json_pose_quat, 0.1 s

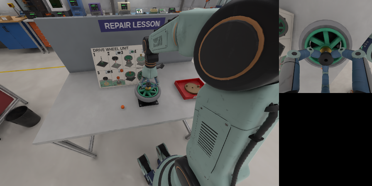R 414 -75 131, -1 0 -100, -90 43 0, 29, tips 0 -21 132, 19 12 131, -21 12 132. Base. Camera 51 175 556, 59 -30 -75, -45 -89 0
{"arm": {"position": [0.414, -0.075, 0.131], "rotation": [0.003, 0.533, -0.846, -0.001], "gripper": 0.029, "thumb": [0.000, -0.021, 0.132], "index": [0.019, 0.012, 0.131], "middle": [-0.021, 0.012, 0.132]}, "base": [0.000, 0.000, 0.000]}

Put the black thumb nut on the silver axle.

{"arm": {"position": [0.414, -0.075, 0.124], "gripper": 0.014, "thumb": [0.000, -0.006, 0.122], "index": [-0.001, 0.003, 0.119], "middle": [0.000, 0.000, 0.117]}}
